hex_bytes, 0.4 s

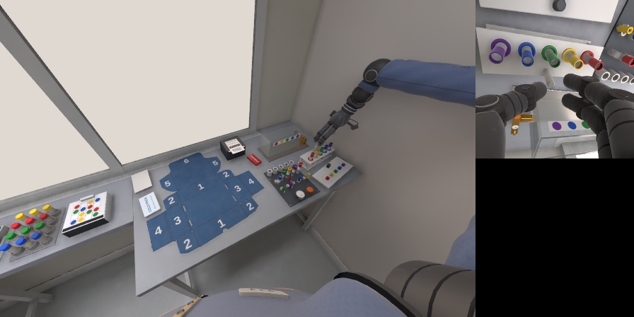R 448 536 678, -33 94 0, -74 -26 -62, 21, tips 0 -22 176, 15 21 178, -15 21 178. Base. Camera 668, 0 71 71, 100 1 0

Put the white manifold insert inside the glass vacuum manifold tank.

8037F682F800800800DCB800800800800800800800800800800800800
